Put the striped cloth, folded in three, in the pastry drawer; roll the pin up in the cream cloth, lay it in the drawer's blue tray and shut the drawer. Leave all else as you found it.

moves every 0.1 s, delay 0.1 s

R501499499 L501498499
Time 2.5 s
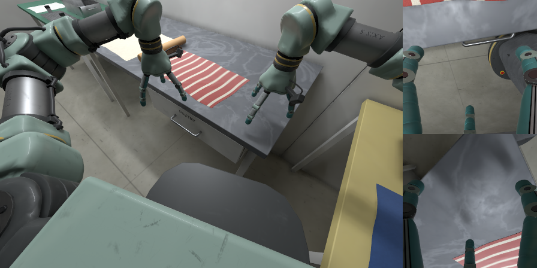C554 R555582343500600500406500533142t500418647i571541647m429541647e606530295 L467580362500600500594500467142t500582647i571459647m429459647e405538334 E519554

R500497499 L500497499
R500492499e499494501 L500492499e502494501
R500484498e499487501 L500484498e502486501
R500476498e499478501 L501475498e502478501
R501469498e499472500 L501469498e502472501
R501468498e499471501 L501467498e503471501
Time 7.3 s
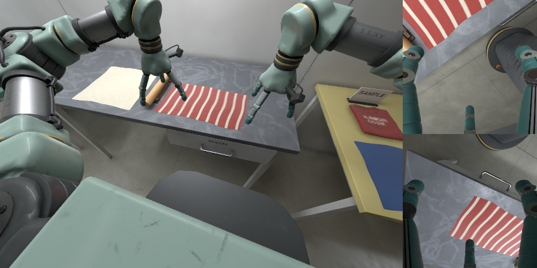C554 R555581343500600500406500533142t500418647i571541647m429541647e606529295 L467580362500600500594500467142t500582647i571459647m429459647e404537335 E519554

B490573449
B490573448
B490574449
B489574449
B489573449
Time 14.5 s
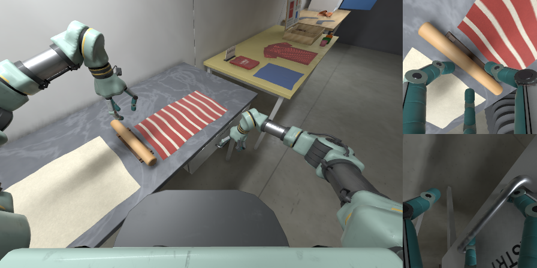C551 R545662374480597517427474564101t500442647i550530647m449531647e597589309 L425590361500600499585500552053t500535647i530483647m470483647e386544304 E500550

R527499476m501497500 L501503508501492500500
R535498469m501496500 L501503508500492500500
R544498461 L501503508500492500500
R551498455i500497500e548491463 L500503508500492501500
R555499451m501495499 L500503508500492501500
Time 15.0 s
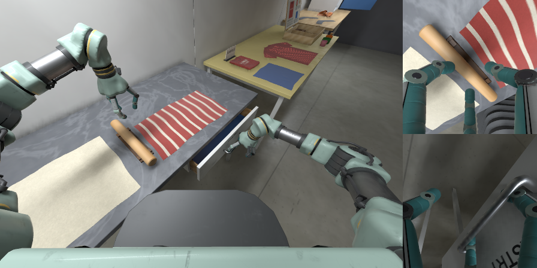C551 R559662362481597517427474564101t500442647i551530647m450531647e613588297 L425592366500600500578500563053t500535647i530483647m470483647e388546307 E500550

R557499449 L500503508500493500500
R557499448i499497499m500495499 L500503508500493500500
R558499448m500495500 L500503508500493500500
R558498448 L500503508501492500500
R558498448m500495501 L500503508501492500500
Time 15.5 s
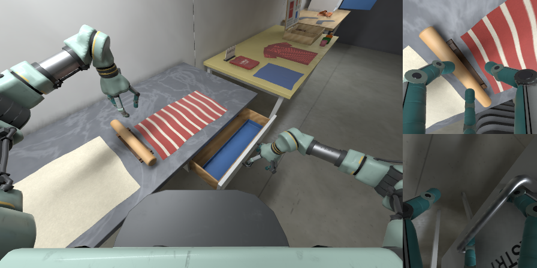C551 R580662343480597517427474564099t500442647i550529646m450529646e631582278 L425594370500600499571500570053t500535647i530483647m470483647e390547309 E500550

R558498448 L500503509501492500500
R557498448 L499503509500492500500
R555499450m500496500 L499503509500492500500
R551499453i500499501 L499504508500492500500
R544499460 L500504508500492500500
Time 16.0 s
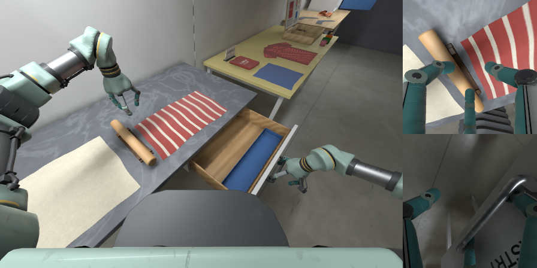C550 R602662324480596517427474564099t500442647i550528646m450528647e642570258 L424596374500600500563500578053t500535647i530483647m470483647e393548312 E500550

R538498466 L499504508500492500500
R532498471 L499503508500492500500
R528499474 L499503508501493500500
R526499475i501500500m500497500 L499503508501493501500
R524499477i501500500 L499503507501494501500
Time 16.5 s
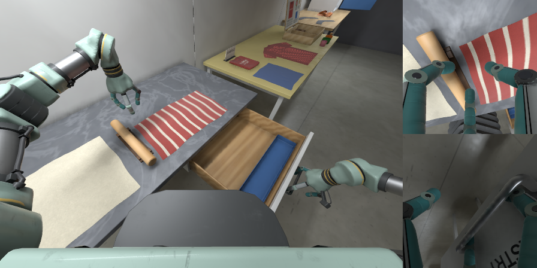C550 R615662312480596517427474563099t500442647i550528647m449528646e646561249 L424598378500600500554500584053t500535647i530483647m470483647e396549314 E500550

R518498483i500501500 L499501504500495500500
Rm501498501
L500499500
hold
hold
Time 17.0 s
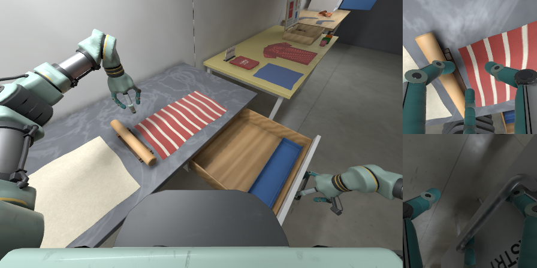C550 R620662309480597517427474564100t500442647i550529647m450529647e646558247 L424599379500600500550500586053t500535647i530483647m470483647e397549315 E500550

Rm501498500
hold
L499498498
L498497497
hold
Rm500498499
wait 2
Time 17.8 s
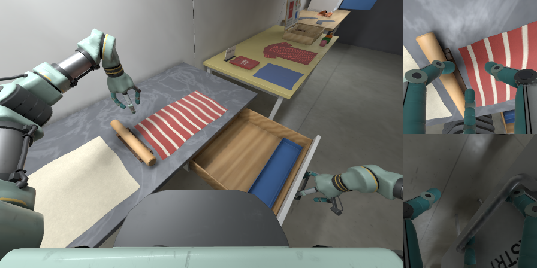C550 R620662308480597517427474564100t500442647i550529647m450529646e646558247 L424598379500600500550500586053t500535647i530483647m470483647e397549314 E500550

R499488499t500507500i494496500m506496500 L500500499
R498477500t500512500i490494500m511493501 L499501498
R498464500i490494500 L499503498
R499455500t500507500i490494500m510493500 L499504498
R501445498t500507500i502500500m510493500 L499504498
R500437497t500508500i500499500m506496500 L500505498
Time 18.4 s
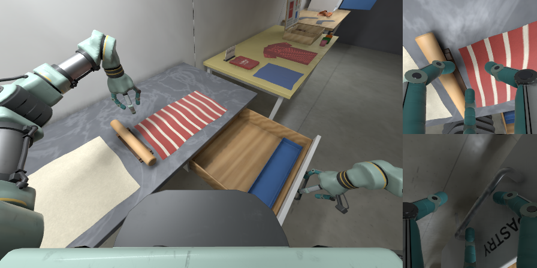C550 R619651308481597517428474564074t500454647i539523647m462522647e647550243 L424599379500600500550500586053t500535647i530483647m470483647e397550314 E500550

R495432498t500507498i490494498m508495498 L500505499
R486431500500499500500t500503500i497498500m503498500 L499506499
R469441504500493499500t500504500i496498500m503499500 L499506499
R454453507500488497500i496498501 L499506498
R440469510500483496500i496498500 L499507498e502508501
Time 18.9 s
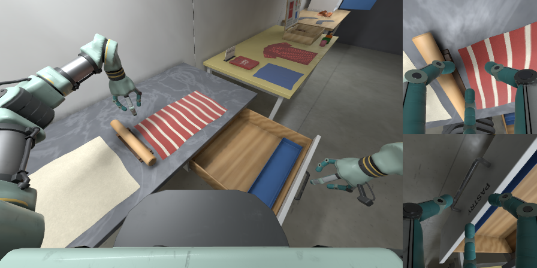C550 R614626309481597517425475562059t500463647i535520647m469518647e647541239 L424602379500600500550500586053t500535647i530483647m470483647e397551314 E500550

R433480512500482496500i498499500m501499500 L499507499e502509500
R429488513499482496500i498499500e494552554 L499508499
R428491514499482496500 L500508499
R427492514500482496500 L500508498
R427492514500482496500 L499508498
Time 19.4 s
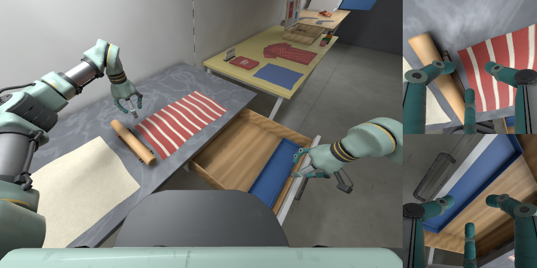C550 R587619314483598511411480541054t500465647i531518647m470517647e644559258 L424605379500600500550500586053t500535647i530483647m470483647e397555314 E500550

R427492513500482496500 L499509498
R427492513499482496500 L499509498
R427492513500483496500 L499509498
R427492513500483496500 L500509498
R427492513500483496500 L500510498
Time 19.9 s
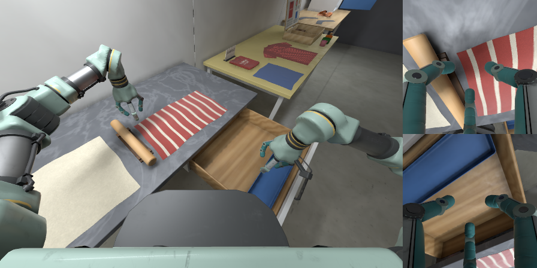C550 R558616320486599507403485518054t500465647i531518647m470517647e627572290 L424609378500600500550500586053t500535647i530483647m470483647e397557313 E500550

R427492513500482496500 L500509498
R427492513500482496500 L500509498
R427492513500482496500 L500508498
R428492513500482496500 L500508498
R428492513500483496500 L500507498
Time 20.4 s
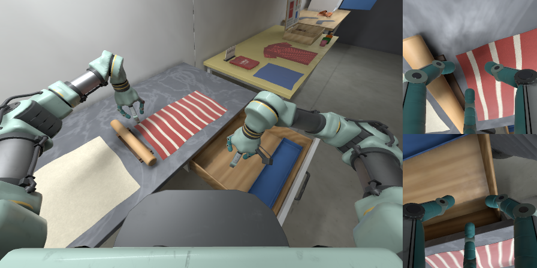C551 R529614325491599504401491493054t500465647i531518647m470517647e599570315 L424614378500600500550500586053t500535647i530483647m470483647e397559313 E500550

R428492513500483496500 L500507498
R428492513500483497500 L501506498
R428492513500482497500 L501506498
R428493512500482497500 L501505498
R429495512500481496500 L501505498
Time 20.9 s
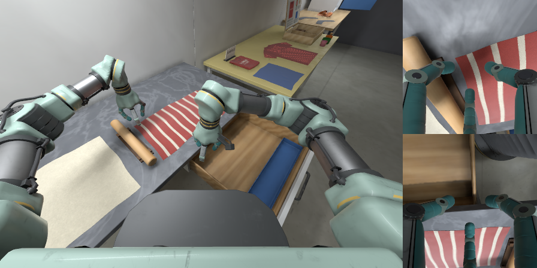C551 R500611331496600501405496469054t500465647i531518647m470517647e568564327 L424617378500600500550500586053t500535647i530483647m470483647e397561312 E500550

R429500512500481496500 L501504498
R431509511500486497500 L501504498
R435518510 L501503499
R445525508 L501503499
R458526506501499501500 L502502499
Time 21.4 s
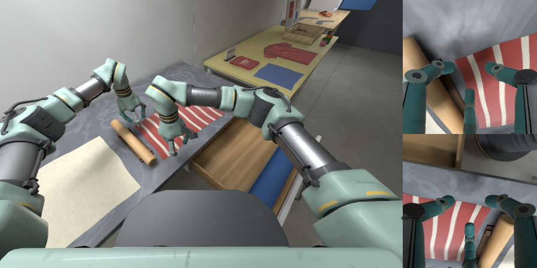C551 R472614336501600500413501451054t500465647i531518647m470517647e539561327 L424619378500600500550500586053t500535647i530483647m470483647e398563312 E500550

R475520503
R488510501
R497503499
hold
hold
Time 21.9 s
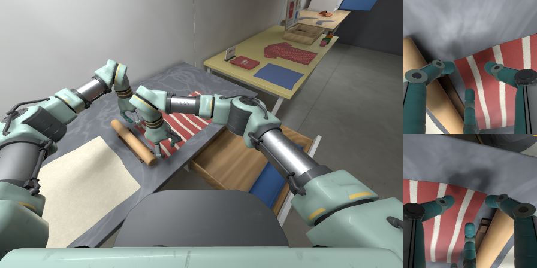C551 R463620338500600500413500450054t500465647i531518647m470517647e532564325 L425620378500600500550500586053t500535647i530483647m470483647e398563312 E500550

hold
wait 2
R502497498
L502498499
hold
hold
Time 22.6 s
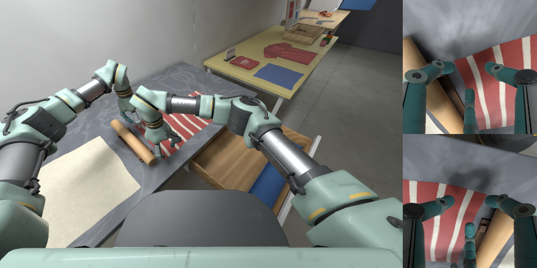C551 R463620337500600500413500450054t500465647i531518647m470517647e533564325 L425620378500600500550500586053t500535647i530483647m470483647e398563312 E500550

hold
hold
R501506499 L501506498501500500500
R502513499 L501512498
R502516499 L501516498
R502514500 L501513498
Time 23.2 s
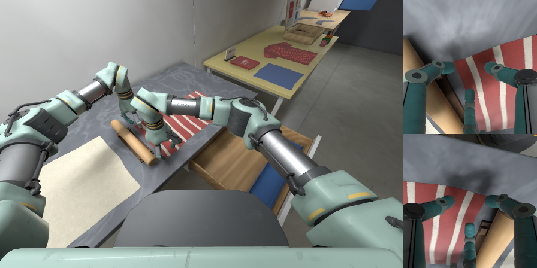C551 R463623337500600500413500450054t500465647i531518647m470517647e533566324 L425624378500600500550500586053t500535647i530483647m470483647e398565312 E500550

R501510500 L501509499
R501508500 L501507498
R501506499 L501506498
R501505499 L501505498
Rm500501500
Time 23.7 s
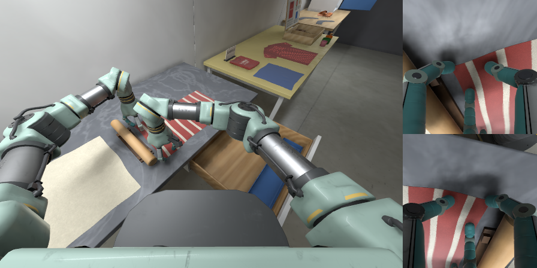C550 R463627338500600501413500451054t500465647i531518647m470517646e533568324 L425627378500600500550499586053t500535647i530483647m471483646e398567312 E500550

R501503499499500500500m499501500
R501503499
Lm498499501
Lt500501500
hold
Rt500505500i495497500m503498501 L501503499t500495500i495503500m503502501
R500502500 L502503498
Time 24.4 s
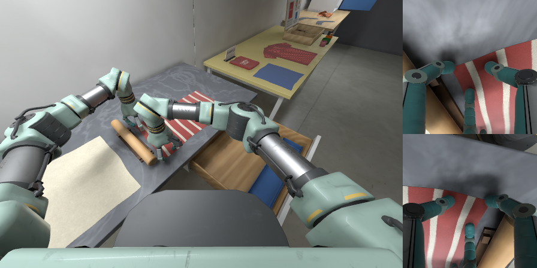C550 R463627338500600500413500451054t500465646i531518647m470517646e532568324 L425627378500600500550499586053t500535647i530483647m471483646e398567313 E500550

R499502501m504498501 L503503497t500495500
R499502502t500505500i495497500m504498500 L503503496t500495500i495503500m504503500
R499502502i495497500m504498500 L502503496t500495500i495503500
R499502502t500504500m504498500 L503503495t500495500m503503500
R498502502t500504500i495497500m504497500 L503503495t500495500i495503500m503503501
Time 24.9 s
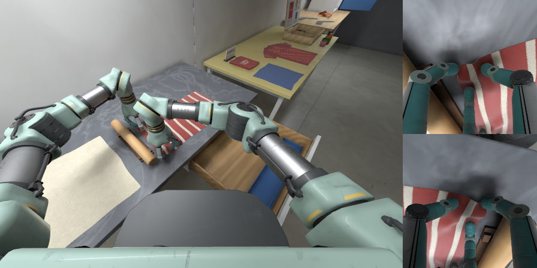C550 R462627339500600500413500451040t500473646i523513647m475515646e531568324 L426627378500600500550499586039t500526647i523487647m475484646e398567312 E500550

R498502502t500504501i495497500 L503503495t500495500i495502500
R498501502t500504501i495497500m503497501 L503503495t500495500i495502500m503503501
R499502502t500504501i495497500m503497501 L503504496t500495500i495502500m503503501
R498502502t500505500i495497500m503497500 L504504496t500495500i495503500m503503501
R499502502t500505500i495497500m504497500 L504503496t500495500i495503500m503503500
